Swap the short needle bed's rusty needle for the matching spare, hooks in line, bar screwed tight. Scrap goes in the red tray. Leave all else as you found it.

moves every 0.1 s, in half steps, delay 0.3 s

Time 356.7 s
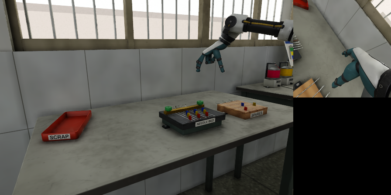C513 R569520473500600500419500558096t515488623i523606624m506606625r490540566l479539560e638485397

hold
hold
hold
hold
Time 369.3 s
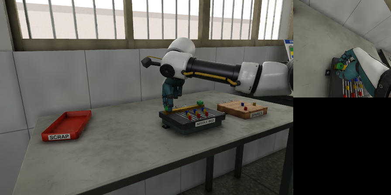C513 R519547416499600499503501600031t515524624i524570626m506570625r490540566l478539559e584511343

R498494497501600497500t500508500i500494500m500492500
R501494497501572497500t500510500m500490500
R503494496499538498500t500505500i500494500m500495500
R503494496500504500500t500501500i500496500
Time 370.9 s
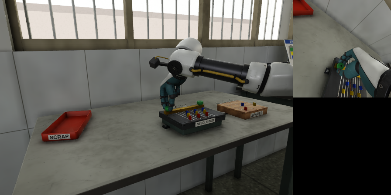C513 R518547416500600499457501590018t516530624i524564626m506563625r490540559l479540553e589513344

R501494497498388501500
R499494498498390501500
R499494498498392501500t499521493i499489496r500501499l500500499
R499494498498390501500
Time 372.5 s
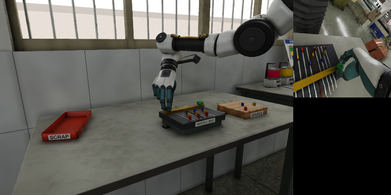C513 R518547416499600500464500407029t516524624i524569625m506568625r490541557l478541552e574488380

R501498497502530499500r500500504l501499504
R503498498502560499500r500500502l500500502
R503498498500588500500r500500502l500500501
R503496496500606500500
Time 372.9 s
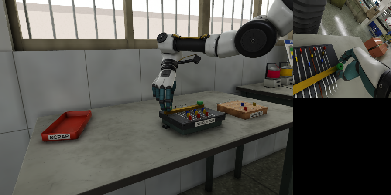C513 R518547416500600500458500409031t515523624i524569625m506570625r490540564l479539558e575489380

R500496496500612500500
R500496496501610502500
R500496496501610502500
R498496497501610502500
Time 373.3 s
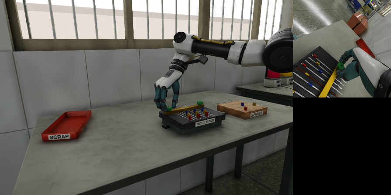C513 R519547416501600500413501451031t515523624i523569625m506570625r490540566l479539559e592499377

R499498498501610502500
R499498498503612501500
R499498498502612499500
R499498498502616499500
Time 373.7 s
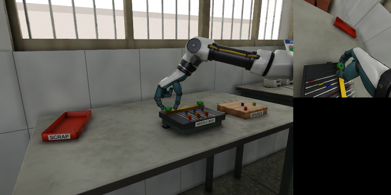C513 R519547416500600499403500524031t515523624i523569625m506570625r490540566l479539559e604508365

R499498498501618497500
R499498498501620497500
R496498497501620497500
R499498498501622497500
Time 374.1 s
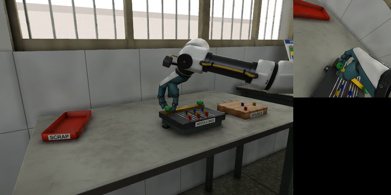C513 R519547416499600499449500586031t515523624i523569625m506570625r490540566l479539559e596513348

R499496498501622497500
R499494498501616497500
R498494497501612497500
R501494497501590497500t500511500i500495500m500490500
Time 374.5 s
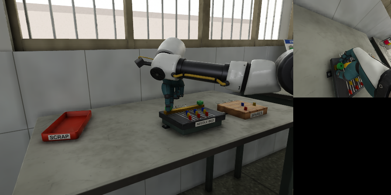C513 R519547416499600499529501596031t515523624i523569625m506570625r490540566l479539559e578509343

R503494496499562498500
R503494496499528498500t500505500i500495500m500495500
R503496496499496498500t501499499i500495500m500500499
R501496497500460500500t501503499i500499500m500497499
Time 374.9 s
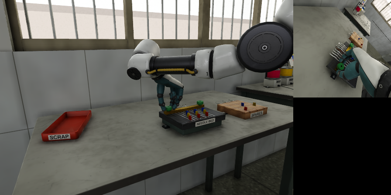C513 R518547416500600500584500554023t515528625i523567625m506565626r490540566l479539559e561498351

R501496497500426500500t501513497i500497499m500493498r500500499
R501496497500402500500t501520495i499494498m499491497r500500497l501500497
R501496497501388502500i499493498
R502496499501384502500t500520494i499492498m499490496r500500497
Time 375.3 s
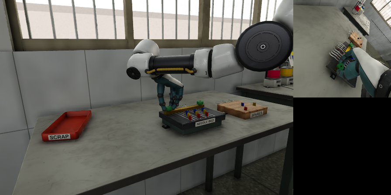C513 R518547416500600500582500557021t515527625i524564626m506564625r490540566l479539559e561497351

R502496499501380502500t500522493i499491497m500489495r500500497l501501497
R502496499502380499500t500524492i498490497m500488495
R502496499503378501500r500500497
R502496499501382502500t500524491r500500497l500500498
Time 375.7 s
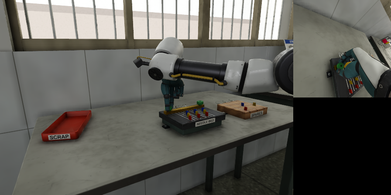C513 R518547416500600499513501599018t516530625i524563625m506563626r490540562l479539556e576509343

R500496500498384501500l500500498
R499496498500386500500
R499496498498388501500r499501498l500501499
R499496498498390501500
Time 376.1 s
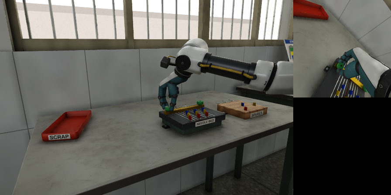C513 R519547416501600500435500576017t516531625i523564625m506563626r491540559l479540553e594513347

R499496498498392501500
R499496498498390501500t499523492r500501499l500501499
R499496498497388499500
R499496498497386499500
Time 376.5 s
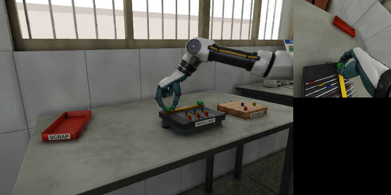C513 R519547416501600501400501509017t516531625i523564625m506563626r490541557l479541552e604508364

R499496498497388499500r500502499
R499496498498396501500t500519494i499492497m500490496r500501500
R500494496498422501500t500507498i500497499m500496499
R500494496497450499500t500499500i500501500m500501500r500499500
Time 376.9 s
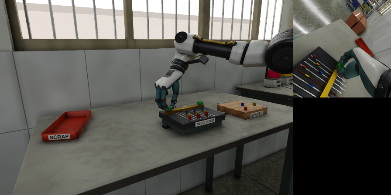C513 R519547416501600501417501445017t515531625i523564625m506563626r490542556l478541551e593499376

R500494496499484498500t500497500i500503500m500503500r500499500
R503496496499516498500t499496500i499505500m500505500
R503496498502554499500t499494500i500507500m500507500r500498503l500499501
R503496498500584500500t499496499i500504500m500504499r500499506l500498505
